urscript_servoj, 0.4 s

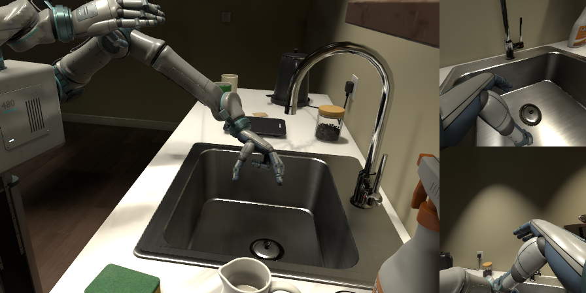R joints 141 56 79 129 39 36 -68, 452 46 1276, 35 84 -42, 77 0 64, 93, tips 15 -10 122, 21 103 119, 4 105 123, -13 105 119, -28 101 98. L joints 129 -9 -17 79 -101 39 120, 715 159 911, 11 -52 -85, -99 -16 -3, 93, tips 15 10 122, 23 -103 119, 7 -105 123, -9 -31 78, -18 -32 70. Torso joints 725. Camera 862 -611 1335, -29 87 -40, 94 33 4
servoj([2.4564, 0.9834, 1.3760, 2.2513, 0.6772, 0.6216, -1.1870]) # right
rq_move(0) # right
set_thumb([0.015, -0.010, 0.122]) # right
set_index([0.021, 0.103, 0.119]) # right
set_middle([0.004, 0.105, 0.123]) # right
set_ring([-0.013, 0.105, 0.119]) # right
set_little([-0.028, 0.101, 0.098]) # right
servoj([2.2527, -0.1499, -0.2964, 1.3760, -1.7598, 0.6863, 2.1017]) # left
rq_move(0) # left
set_thumb([0.015, 0.010, 0.122]) # left
set_index([0.023, -0.103, 0.119]) # left
set_middle([0.007, -0.105, 0.123]) # left
set_ring([-0.009, -0.031, 0.078]) # left
set_little([-0.018, -0.032, 0.070]) # left
set_torso([0.725])

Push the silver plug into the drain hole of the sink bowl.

servoj([2.4568, 0.9833, 1.3756, 2.2514, 0.6773, 0.6226, -1.1875]) # right
servoj([2.4086, -0.1102, -0.3669, 1.5140, -1.8642, 0.8087, 2.0577]) # left
set_little([-0.018, -0.032, 0.071]) # left
